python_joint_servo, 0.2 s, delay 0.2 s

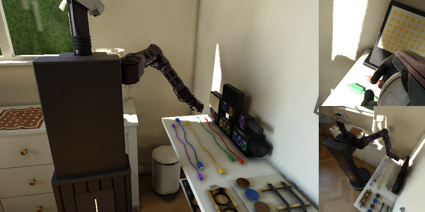R joints 97 27 132 108 -16 -49 -83, 306 -581 61, 42 -7 -91, -4 -100 6, 4, tips 14 27 90, 15 52 91, 5 36 63, -8 34 56, -18 33 50. Torso joints 724. Base. Camera -788 -73 592, 89 -23 -39, -25 -97 1
arm.servo_j([1.701, 0.478, 2.300, 1.877, -0.288, -0.861, -1.448])
arm.gripper.move(0.004)
arm.move_thumb(0.014, 0.027, 0.090)
arm.move_index(0.015, 0.052, 0.091)
arm.move_middle(0.005, 0.036, 0.063)
arm.move_ring(-0.008, 0.034, 0.056)
arm.move_little(-0.018, 0.033, 0.050)
torso.move(0.724)
base.move(0.000, 0.000, 0.000)

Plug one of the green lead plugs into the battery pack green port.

arm.servo_j([1.636, 0.580, 2.346, 1.742, -0.286, -0.870, -1.434])
arm.gripper.move(0.005)
arm.move_thumb(0.015, 0.026, 0.090)
arm.move_ring(-0.008, 0.034, 0.055)
torso.move(0.725)
base.move(0.000, 0.000, 0.001)
